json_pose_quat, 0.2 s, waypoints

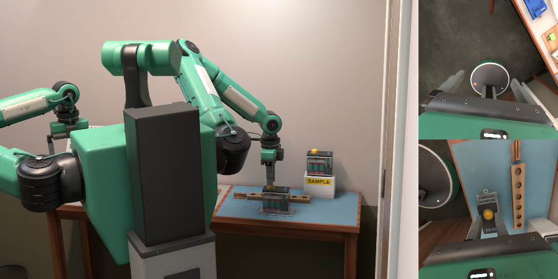R 346 -540 118, 0 0 -100, 76 -65 0, 29. L 463 108 280, 0 0 -100, 0 -100 0, 110. Camera -1248 378 806, 88 -38 -28, -41 -91 -5
{"right": {"position": [0.346, -0.540, 0.118], "rotation": [0.001, 0.907, 0.420, 0.000], "gripper": 0.029}, "left": {"position": [0.463, 0.108, 0.280], "rotation": [0.001, -1.000, 0.000, 0.001], "gripper": 0.110}}

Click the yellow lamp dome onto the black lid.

{"right": {"position": [0.347, -0.540, 0.118], "rotation": [0.000, 0.907, 0.420, -0.001]}, "left": {"rotation": [0.001, -1.000, -0.001, 0.001]}}
